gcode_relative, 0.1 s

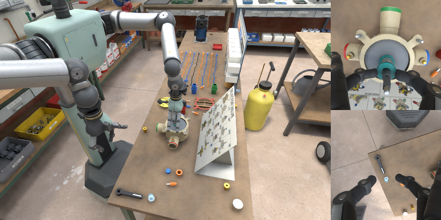R 453 -300 291, 1 1 -100, -1 100 1, 36, tips 0 -28 145, 23 99 133, 0 26 147, -23 101 131. L 574 80 143, 1 -1 -100, -25 97 -1, 28, tips 0 25 129, 23 -90 139, 0 -21 130, -23 -87 141. Base. Camera 903 -589 857, -38 65 -65, 88 47 -5

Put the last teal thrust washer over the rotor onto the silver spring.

T1 G91 G1 X0.0 Y0.0 Z0.0 A0.0 B0.0 C0.0 S36.1
T2 G91 G1 X0.0 Y1.1 Z-2.7 A0.0 B0.0 C0.0 S14.0
